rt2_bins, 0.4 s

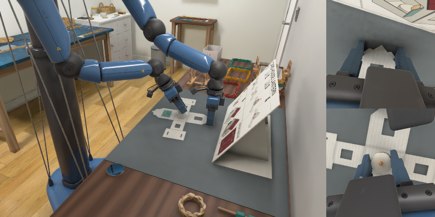R 475 120 47, 48 27 -84, 48 -87 0, 36. L 601 140 12, 0 0 -100, 16 -99 0, 59. Base. Camera 755 -755 568, -34 80 -50, 92 40 2

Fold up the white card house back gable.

0 128 129 118 128 128 128 162 128 128 128 128 128 128 103 128 128 128
